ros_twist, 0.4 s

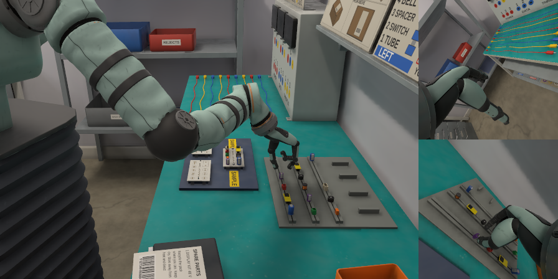R 340 -591 54, 0 0 -100, 35 -94 0, 12, tips 12 22 104, 13 56 105, 6 36 62. L 554 82 255, 0 0 -100, -100 0 0, 81, tips 13 10 103, 18 -89 104, 3 -89 105. Base. Camera -493 -743 511, 84 35 -42, 38 -92 -2

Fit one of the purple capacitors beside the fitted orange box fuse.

right_twist: {linear: {x: 0.001, y: 0.003, z: -0.010}, angular: {x: 0.00, y: 0.00, z: 0.00}}
right_gripper: {position: 0.012}
right_thumb: {thumb_x: 0.000, thumb_y: 0.000, thumb_z: 0.000}
right_index: {index_x: 0.000, index_y: 0.000, index_z: 0.000}
right_middle: {middle_x: 0.000, middle_y: 0.000, middle_z: 0.000}
left_twist: {linear: {x: 0.000, y: 0.000, z: 0.000}, angular: {x: 0.00, y: 0.00, z: 0.00}}
left_gripper: {position: 0.081}
left_thumb: {thumb_x: 0.000, thumb_y: 0.000, thumb_z: 0.000}
left_index: {index_x: 0.000, index_y: 0.000, index_z: 0.000}
left_middle: {middle_x: 0.000, middle_y: 0.000, middle_z: 0.000}
cmd_vel: {linear: {x: 0.000, y: 0.000}, angular: {z: 0.000}}
